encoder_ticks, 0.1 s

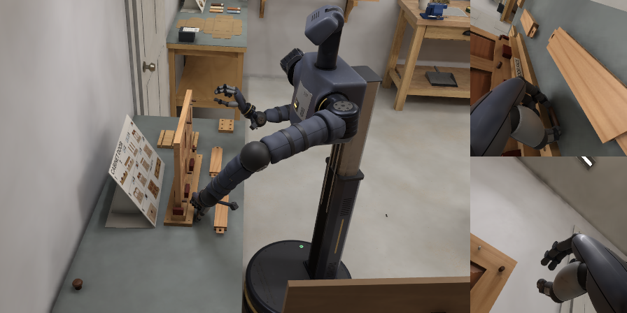R joints -43 19 8 125 39 50 -26, 364 -351 328, 96 -26 5, -4 2 100, 22, tips 15 29 124, 24 65 125, 6 65 125, -10 40 66, -22 39 60. L joints 83 17 -144 77 27 15 22, 516 52 15, 33 -9 -94, 26 97 0, 20, tips 15 -23 124, 15 -72 125, 6 -44 67, -10 -41 60, -21 -40 55. Torso joints 793. Base. Camera 759 1440 1268, -22 -80 -56, -97 23 5
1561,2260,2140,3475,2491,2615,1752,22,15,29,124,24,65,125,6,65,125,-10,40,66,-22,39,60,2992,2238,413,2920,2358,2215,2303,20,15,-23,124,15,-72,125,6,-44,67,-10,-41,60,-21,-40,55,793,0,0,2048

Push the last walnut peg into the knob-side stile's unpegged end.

1561,2260,2140,3475,2491,2615,1752,22,15,28,124,24,66,125,6,65,125,-10,40,65,-21,39,60,2994,2243,410,2920,2356,2219,2302,5,15,-29,123,15,-66,125,6,-44,66,-10,-41,59,-21,-41,53,793,0,0,2048
